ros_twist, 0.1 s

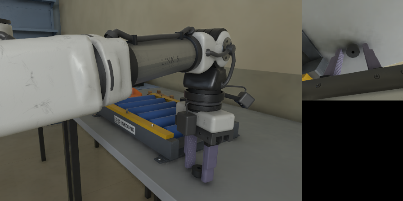R 602 -262 818, -1 -1 -100, -3 -100 1, 44. Base. Camera 342 -560 1043, 45 86 -24, 89 -46 2

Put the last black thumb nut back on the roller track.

twist: {linear: {x: 0.000, y: 0.000, z: 0.000}, angular: {x: 0.00, y: 0.00, z: 0.00}}
gripper: {position: 0.021}
cmd_vel: {linear: {x: 0.000, y: 0.000}, angular: {z: 0.00}}
